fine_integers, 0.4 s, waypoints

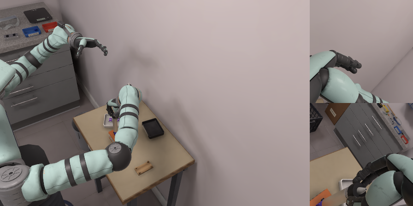R 512 9 1006, 0 0 -100, -25 97 0, 20, tips 12 22 104, 20 54 105, 5 56 105. L 470 74 1316, -31 -95 -4, -95 31 -3, 81, tips 13 10 103, 18 -89 104, 3 -89 105. Base. Camera 173 -765 1905, 42 58 -70, 84 -55 5
51201,914,100640,3984,-31151,18,2017,1226,2186,10377,1967,5368,10525,489,5558,10482,46952,7446,131632,9827,-13969,9767,8060,1269,1026,10333,1783,-8897,10428,342,-8946,10526,0,0,0

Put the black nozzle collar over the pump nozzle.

51332,895,100485,3995,-31140,52,538,1126,3387,10077,1867,4769,10326,589,5059,10384,46991,7457,131623,9836,-13975,9762,8060,1267,1024,10334,1784,-8896,10429,342,-8945,10527,1,-16,0
